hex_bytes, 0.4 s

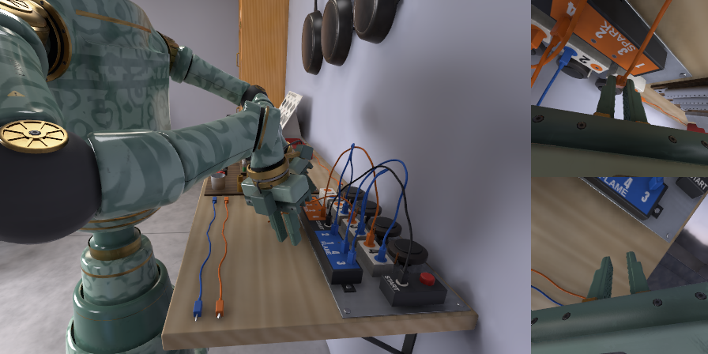R 50 285 469, 29 95 9, 76 -17 -62, 21. L 131 308 768, 61 75 26, -55 16 82, 12. Base. Camera 1214, 1 34 94, 100 -3 0

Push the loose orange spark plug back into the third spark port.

800800800800800800CFB7AB7FD7C87B2A4053AFFF800800800
